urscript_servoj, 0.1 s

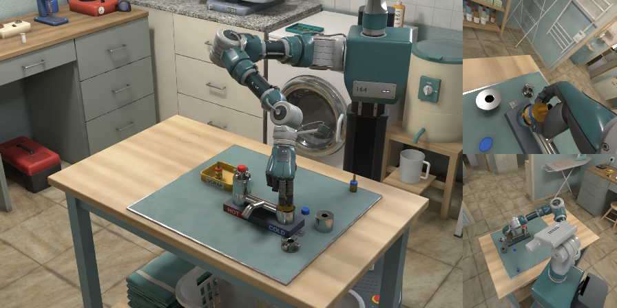R joints 110 50 -124 106 63 -48 64, 592 -175 108, 0 0 -100, 100 9 0, 35, tips 13 21 124, 24 70 125, 7 72 125, -10 43 56, -22 42 50. Torso joints 673. Base. Camera 2014 59 1001, -85 -23 -47, -26 97 -1
servoj([1.9266, 0.8744, -2.1588, 1.8447, 1.1003, -0.8324, 1.1166])
rq_move(163)
set_thumb([0.013, 0.021, 0.124])
set_index([0.024, 0.070, 0.125])
set_middle([0.007, 0.072, 0.125])
set_ring([-0.010, 0.043, 0.056])
set_little([-0.022, 0.042, 0.050])
set_torso([0.673])
set_base([0.000, 0.000, 0.0000])

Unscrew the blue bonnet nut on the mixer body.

servoj([1.9351, 0.9142, -2.1796, 1.7755, 1.3787, -0.6430, 0.5698])
rq_move(205)
set_thumb([0.016, 0.051, 0.115])
set_index([0.022, 0.057, 0.122])
set_middle([0.006, 0.058, 0.120])
set_little([-0.021, 0.042, 0.051])
set_base([0.000, 0.000, -0.0003])
